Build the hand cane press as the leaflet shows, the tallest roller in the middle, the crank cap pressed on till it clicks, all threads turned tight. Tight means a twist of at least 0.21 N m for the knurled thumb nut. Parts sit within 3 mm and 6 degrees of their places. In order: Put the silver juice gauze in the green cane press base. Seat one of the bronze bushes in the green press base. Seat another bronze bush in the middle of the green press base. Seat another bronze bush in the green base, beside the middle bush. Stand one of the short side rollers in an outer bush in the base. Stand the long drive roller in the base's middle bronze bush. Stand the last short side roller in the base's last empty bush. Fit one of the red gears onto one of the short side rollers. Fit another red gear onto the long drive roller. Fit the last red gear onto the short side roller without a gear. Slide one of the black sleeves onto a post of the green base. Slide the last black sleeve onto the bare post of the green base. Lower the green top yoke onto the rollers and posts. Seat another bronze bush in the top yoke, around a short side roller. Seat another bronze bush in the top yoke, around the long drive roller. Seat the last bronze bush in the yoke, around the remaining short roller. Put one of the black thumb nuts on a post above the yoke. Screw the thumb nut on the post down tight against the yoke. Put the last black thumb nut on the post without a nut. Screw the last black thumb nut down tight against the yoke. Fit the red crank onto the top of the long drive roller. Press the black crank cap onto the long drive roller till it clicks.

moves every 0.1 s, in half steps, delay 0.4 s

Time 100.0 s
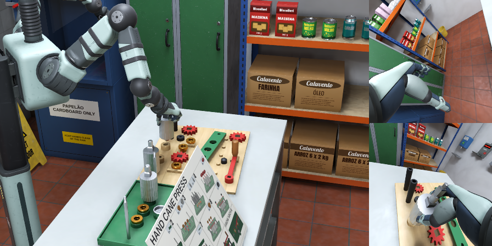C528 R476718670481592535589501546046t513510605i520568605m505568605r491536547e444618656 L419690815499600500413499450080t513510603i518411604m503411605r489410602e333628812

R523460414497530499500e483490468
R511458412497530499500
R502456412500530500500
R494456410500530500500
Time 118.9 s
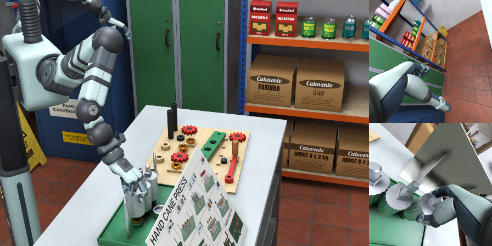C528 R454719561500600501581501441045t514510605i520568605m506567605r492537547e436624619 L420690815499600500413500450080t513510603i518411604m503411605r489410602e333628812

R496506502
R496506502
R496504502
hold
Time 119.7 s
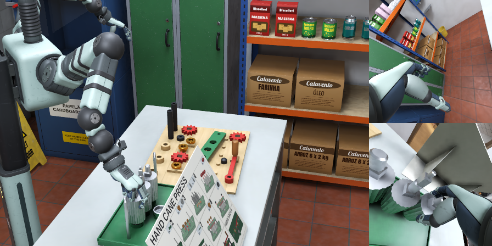C528 R454725561500600501581500441045t514510605i520568605m506567605r492537547e437627617 L420690815499600500413499450080t513510603i518411604m503411605r489410602e333628812

R496498502t501525495i498487498m500488497
Rt500501500i500500501m500499500
Rt500499500i500501500m500501500
hold
Ri500500499m500501500
Rt501500500i500501500
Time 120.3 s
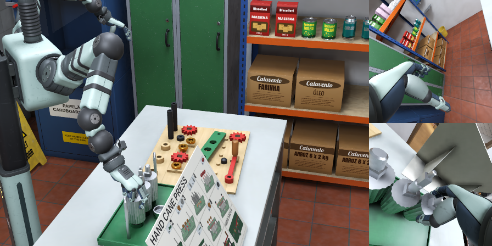C528 R454726561500600500581500441046t513509605i520569605m506568605r492537547e437627616 L419690815499600500413500450080t513510603i518411604m503411605r489410602e333628812

Rt500496499i500505500m500504500
Rt500492499i499509500m500508499r500499504
Rt499492499i499510499m500511499
Rt499496501i500506500m500507500r500499504
Rt499500501i500502500m500502500r500499504
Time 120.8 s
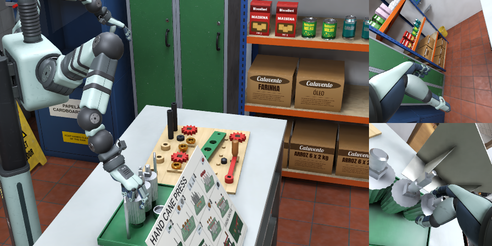C528 R453725561500600501581500441051t514507605i521571605m506570606r492537547e437628616 L419690815499600500413500450080t513510603i518411604m503411605r489410602e333628812

Ri500499500m500498500r500499504
R498476501i500497500
R498434501i500497500m500498500r500499502
R500408512500494500500t500497500i500501500m500502500
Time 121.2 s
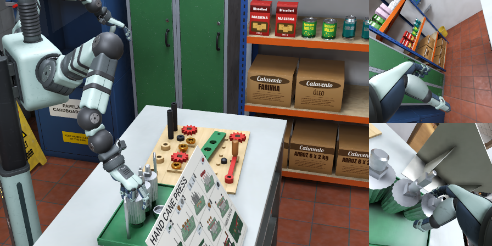C528 R453725561500600501581500441069t513499604i520581605m506580605r492535551e437628616 L419690815499600500413499450080t513510603i518411604m503411605r489410602e333628812

R504408532500486500500
R511434558500474500500r500500501
R521474584500460500500
R527506599500454500500
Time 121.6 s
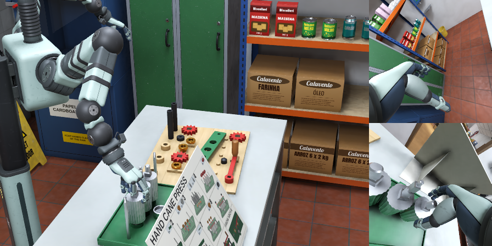C528 R454717561500600501581500442065t512501605i520578605m506578605r492534555e436624619 L420690815499600500413500450080t513510603i518411604m503411605r489410602e333628812

R529518603500452500500
R527520604502450499500
R526520605502450499500
R525520603502452499500
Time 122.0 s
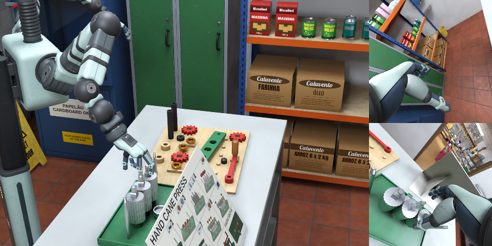C528 R457706576500600500592500461070t512498605i520580605m506580605r492534556e435616629 L419690815499600500413500450080t513510603i518411604m503411605r489410602e333628812

R527520602500452500500
R527522604500452500500
R528522605502452499500
R527520604502452499500
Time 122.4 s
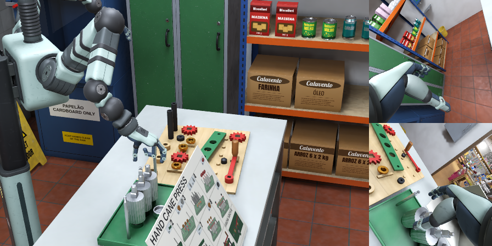C528 R464711598500600500600500497070t512498605i520580605m506580605r492534556e437615635 L419690815499600500413500450080t513510603i518411604m503411605r489410602e333628812

R527520602502452499500
R527520602500452500500
R527520602500452500500
R527520602502452499500e524522551
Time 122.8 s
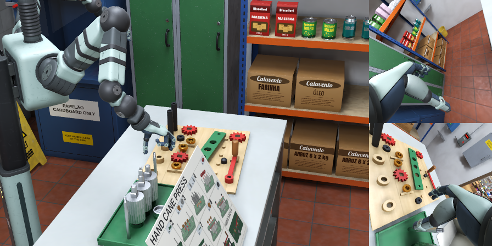C528 R470716620500600500595500532070t512498605i520580605m506580605r492534556e440616642 L419690815499600500413499450080t513510603i518411604m503411605r489410602e333628812

R527520604502452499500
R527520604502452499500
R527520602501452497500
R527520602499452498500
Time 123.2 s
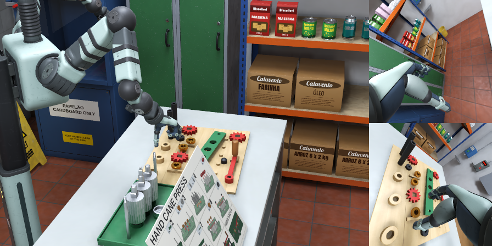C528 R476721642499600500578500563070t512498605i520580605m506580605r492534556e444618651 L419690815499600500413500450080t513510603i518411604m503411605r489410602e333628812

R528520601500452500500
R528520601500452500500
R528522601502452499500
R527522602502452499500
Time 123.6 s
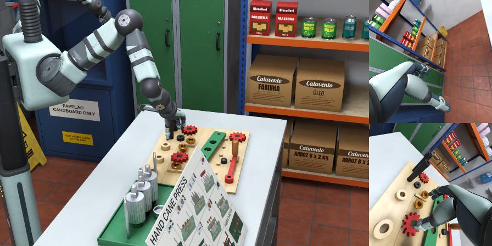C528 R483726665500600500550500586070t512498605i520580605m506580605r492534556e448624662 L419690815499600500413500450080t513510603i518411604m503411605r489410602e333628812

R527520602502452499500
R526524593502456499500
R522532577502464499500
R512528551499476498500
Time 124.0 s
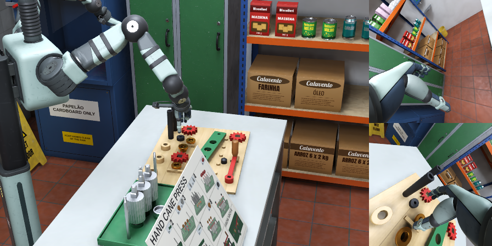C528 R489731687499600500517500599070t512498605i520580605m506580605r492534556e451631671 L419690815499600500413500450080t513510603i518411604m503411605r489410602e333628812

R504514520
R499500503502498499500
R496498497
hold
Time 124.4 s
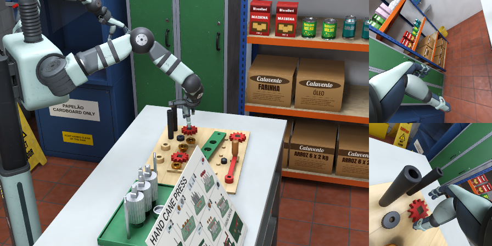C528 R495737706499600500487499599070t512498605i520580605m506580605r492534556e456644676 L419690815499600500413500450080t513510603i518411604m503411605r489410602e333628812

R497510495
R499528489499502498500
R499536489
R498534492
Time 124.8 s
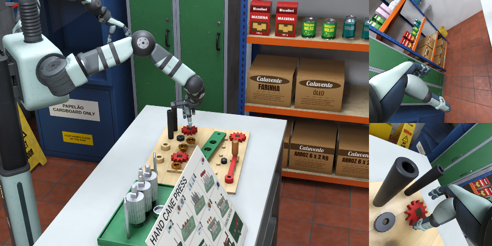C528 R495738707500600501484499599070t512498605i520580605m506580605r492534556e456646677 L419690815500600500413500450080t513510603i518411604m503411605r489410602e333628812

R498524496
hold
hold
Rt500501500i500498500m500498500
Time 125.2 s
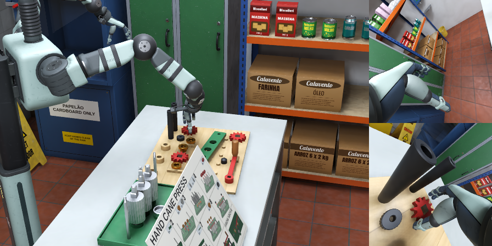C528 R495744706500600500485500599070t512498605i520580605m506580605r492534556e457650677 L419690815499600500413499450080t513510603i518411604m503411605r489410602e333628812

Rt500504500i500495500m500495500
Ri500495500
Rt500504500i500495500m500495500
Rt500504500i500495500m500495500
Rt500504500i500495500m500495500
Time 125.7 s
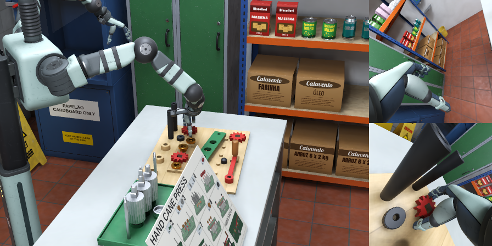C528 R495746705500600500485500599070t512498605i520580605m506580605r492534556e458652677 L419690815499600500413500450080t513510603i518411604m503411605r489410602e333628812

Rt500504500i500495500m500495500
Rt500504500i500495500m500495500
Rt500504500i500495500m500495500
Ri500495500m500495500
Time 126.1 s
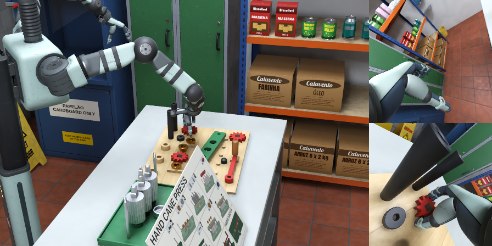C528 R495746705500600500485500599059t512502605i520574605m506574605r492534556e458652677 L419690815499600500413500450080t513510603i518411604m503411605r489410602e333628812

Rt500504500i500495500m500495500
Rt500499500i500495500m500495500
Ri500495500m500499500
Rt500504500i499499500m500498499
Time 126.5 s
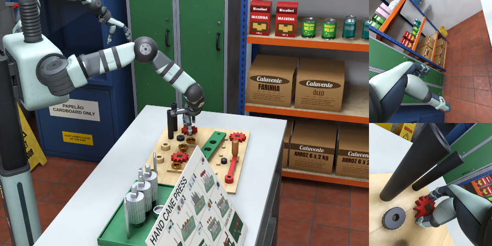C528 R495746706500600500485500599049t513507605i520568605m506569605r492534556e458652677 L419690815499600500413499450080t513510603i518411604m503411605r489410602e333628812

Rt501514499i499496499m500495498r500500498
Rt501523497i499493498m500491497
Rt502524496i499490498m500490497r500500497
Rt502523496i499489498m500488497
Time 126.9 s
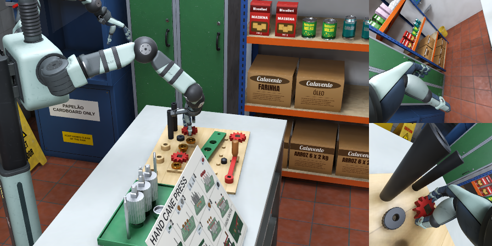C528 R495746705500600500485500599047t512506605i520564606m505566605r492534556e458652677 L419690815499600500413500450080t513510603i518411604m503411605r489410602e333628812

Ri499488498r500500498
Rt501522496m499487497r500500498
Ri499488498r500500498
hold
Rm499488498r500500498
R498500496
hold
R500500496r500501498
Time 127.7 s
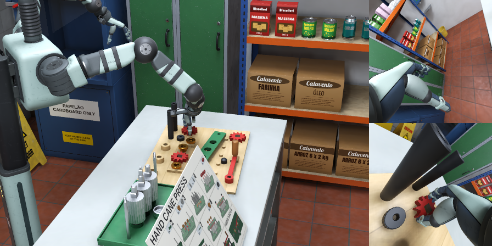C528 R495746705500600500485500599041t513510604i520562605m505564605r492534551e458652677 L419690815499600500413499450080t513510603i518411604m503411605r489410602e333628812

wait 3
R498470496500502500500r500501499
R497440490500504500500
R489428467500514500500
R477434437500524500500
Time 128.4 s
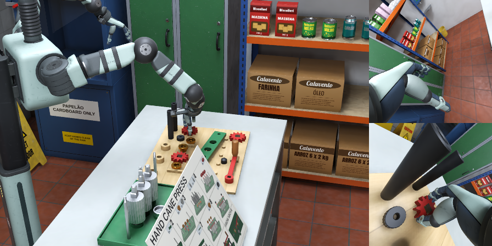C528 R495746705500600500485500599041t512510604i520562605m505564605r492535548e458652676 L419690815499600500413500450080t513510603i518411604m503411605r489410602e333628812

R471446415500534500500
R472456404500538500500e480446477
R471462397500540500500
R473462396500540500500
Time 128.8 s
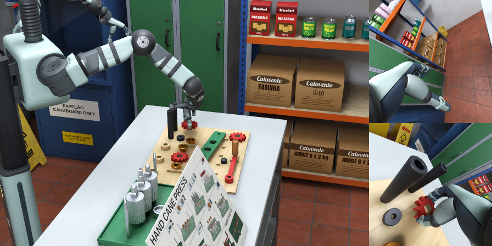C528 R495737702500600500490500600041t512510604i520562605m505564606r492536547e456643676 L420690815499600500413499450080t513510603i518411604m503411605r489410602e333628812

R472462399500540500500
R470462400500540500500
R469462398500540500500
R469462398500540500500
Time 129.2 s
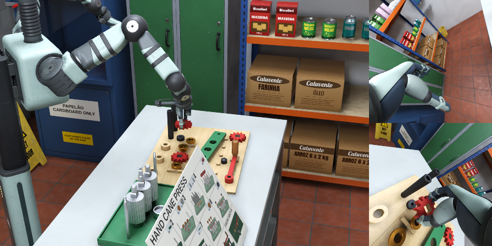C528 R489727683501600500517500599041t512510604i520562605m505564606r492536547e451630671 L419690815499600500413500450080t513510603i518411604m503411605r489410602e333628812

R472462399498540501500
R472462399498542501500
R472462399500542500500
R470462400500540500500e477480462
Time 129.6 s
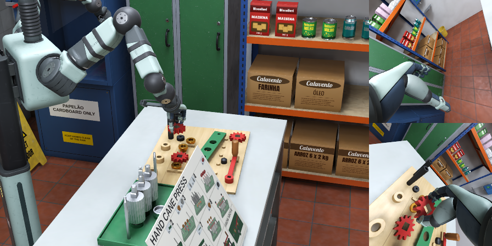C528 R483719661501600500546499589041t512510604i520562605m505564606r492536547e446621660 L419690815499600500413499450080t513510603i518411604m503411605r489410602e333628812

R469462398500540500500
R472462399498540501500
R472462399498540501500
R470462400500540500500
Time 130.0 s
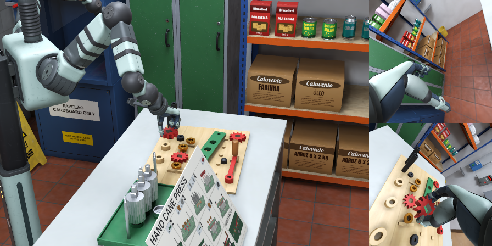C528 R477711639501600500571499571041t512510604i520562605m505564606r492536547e440614650 L419690815499600500413499450080t513510603i518411604m503411605r489410602e333628812

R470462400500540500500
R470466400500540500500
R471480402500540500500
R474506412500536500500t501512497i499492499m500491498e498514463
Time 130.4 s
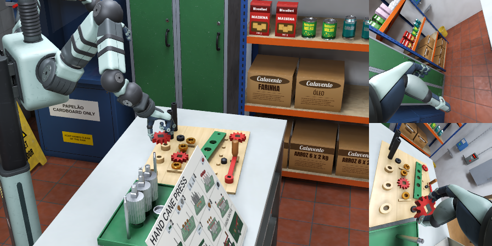C528 R471704618501600499588500547041t512510604i520562605m505564606r492536547e434610642 L419690815499600500413499450080t513510603i518411604m503411605r489410602e333628812

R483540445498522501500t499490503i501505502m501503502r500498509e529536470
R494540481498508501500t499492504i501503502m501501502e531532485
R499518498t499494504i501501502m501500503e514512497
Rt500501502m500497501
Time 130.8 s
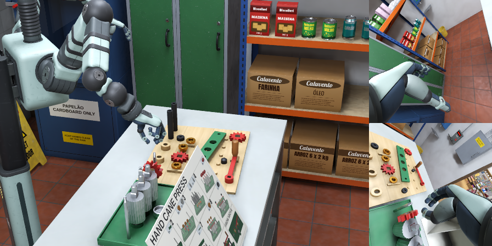C528 R465697596501600500598499519010t514530601i519552603m505553603r492536547e428608634 L419690815499600500413500450080t513510603i518411604m503411605r489410602e333628812

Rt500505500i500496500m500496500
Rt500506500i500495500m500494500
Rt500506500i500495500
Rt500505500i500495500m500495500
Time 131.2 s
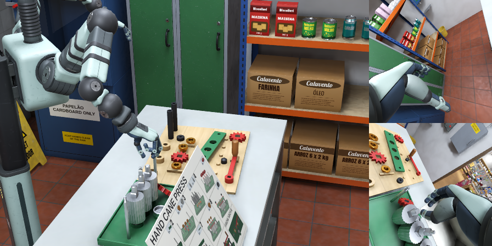C528 R464703589500600499600500509016t513525604i520553605m506553605r492534555e432613630 L420690815499600500413499450080t513510603i518411604m503411605r489410602e333628812

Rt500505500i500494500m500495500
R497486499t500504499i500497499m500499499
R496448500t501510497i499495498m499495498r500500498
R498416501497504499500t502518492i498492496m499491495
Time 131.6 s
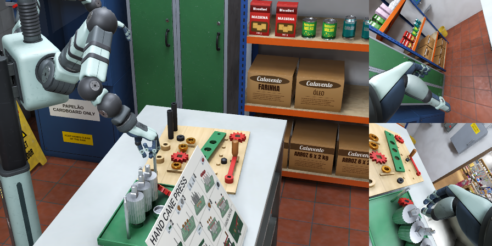C528 R463703589500600499600500509004t513530605i520548606m506547606r492534556e432613630 L419690815499600500413500450080t513510603i518411604m503411605r489410602e333628812

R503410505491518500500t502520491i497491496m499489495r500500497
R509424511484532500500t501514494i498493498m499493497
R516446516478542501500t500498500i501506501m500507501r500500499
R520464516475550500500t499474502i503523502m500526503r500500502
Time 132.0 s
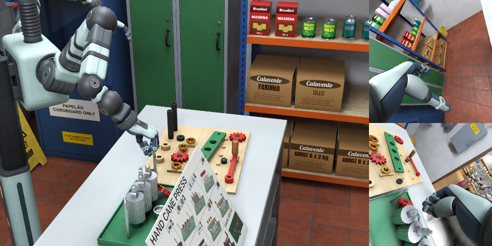C528 R463699589500600499600500509000t513535604i520543605m505543605r492534556e431611632 L420690815499600500413499450080t513510603i518411604m503411605r489410602e333628812

R522476515470556500500t500462501i501532500m500537501e541542649
R522482515468560500500t500465500i500529499e544570654
R525488516468564500500t500479499i498517498r500500501e539594650
R525492516468566500500t499492499m500506499
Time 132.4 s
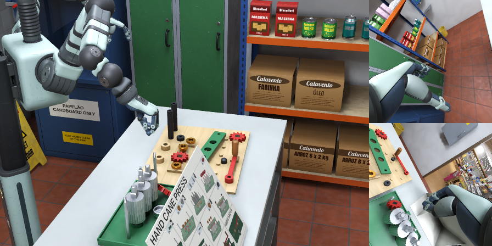C528 R465683591499599488599500489000t513538603i520544606m505541604r492534553e430606651 L419690815499600500413500450080t513510603i518411604m503411605r489410602e333628812

R526498513467564498500
R525504512467562498500
R525514512468558500500
R524526510470556500500
